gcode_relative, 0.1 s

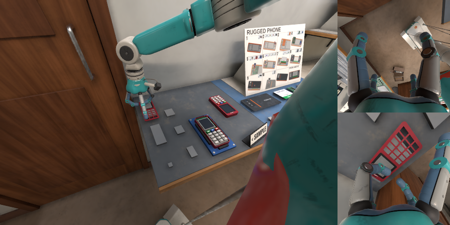R 502 -261 831, -3 2 -100, 41 91 0, 21, tips 0 -17 111, 96 0 108, 0 17 111, -93 0 111. L 452 200 1199, 0 0 -100, 0 -100 0, 126, tips 0 73 123, 73 0 123, 0 -73 123, -73 0 123. Base. Head -45 43. Camera 135 -59 1163, 52 -52 -68, -71 -71 0

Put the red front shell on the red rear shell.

T1 G91 G1 X0.8 Y0.4 Z-5.2 A0.0 B0.0 C0.0 S16.2
T1 M100 (thumb) 0.0 1.6 1.0
T1 M100 (index) 2.0 0.0 -1.0
T1 M100 (middle) 0.0 -1.4 1.0
